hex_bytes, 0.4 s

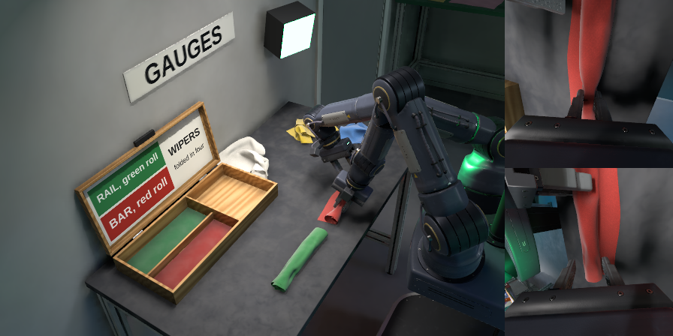R 260 1009 1229, 48 82 -33, -67 58 46, 47. L 212 1041 1109, -29 94 19, 78 35 -52, 18. Base. Camera 1068, -4 62 79, 100 7 0

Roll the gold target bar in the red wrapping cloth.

8037A67F650E7E780092D8007BA8214F7807811EDA800800800
